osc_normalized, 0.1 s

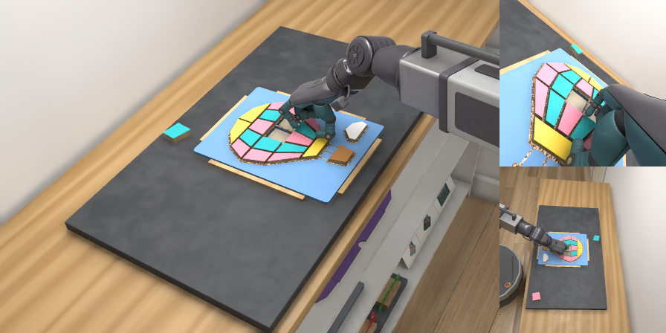R 628 -281 39, 3 5 -100, 99 -15 2, 18, tips 17 21 105, 17 76 105, 7 33 70, -8 29 65, -17 31 57. Base. Camera 290 603 830, 35 -65 -68, -91 -40 -8

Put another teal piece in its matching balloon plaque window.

[0.000, 0.000, 0.000, 0.000, 0.000, 0.000, 0.49, -0.001, -0.007, 0.010, 0.000, 0.000, 0.000, 0.000, 0.000, 0.000, 0.000, 0.000, 0.000, 0.000, 0.000, 0.000, 0.000, 0.000, 0.000]
